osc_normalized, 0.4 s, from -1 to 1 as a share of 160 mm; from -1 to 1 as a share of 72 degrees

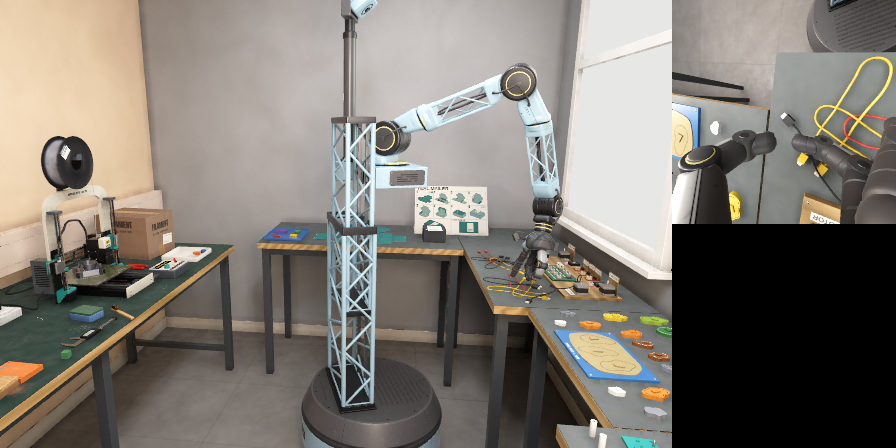R 496 -355 83, -30 -24 -92, 24 92 -32, 18, tips 0 -21 158, 30 125 157, 0 20 160, -30 125 157. Base. Camera -506 -1774 635, 19 96 -21, 98 -19 0

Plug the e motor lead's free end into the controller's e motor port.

[0.027, 0.019, -0.065, 0.121, 0.247, 0.317, 0.77, 0.000, 0.000, 0.000, 0.000, 0.000, 0.000, 0.000, 0.000, 0.000, 0.000, 0.000, 0.000, 0.000, 0.000, 0.000]
